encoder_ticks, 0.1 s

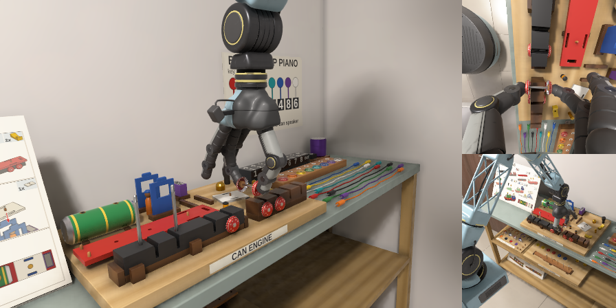R joints -3 40 -1 111 2 24 -6, 694 27 115, 8 1 -100, 99 12 8, 45, tips 0 -36 176, 30 99 175, 0 32 177, -30 99 175. Torso joints 596. Camera 229 402 280, 80 -57 -19, -59 -81 -6
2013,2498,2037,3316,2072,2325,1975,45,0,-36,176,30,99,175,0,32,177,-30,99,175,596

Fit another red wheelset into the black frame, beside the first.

1953,2499,2028,3314,2077,2332,2024,30,0,-14,169,30,97,176,0,-1,165,-30,96,175,596
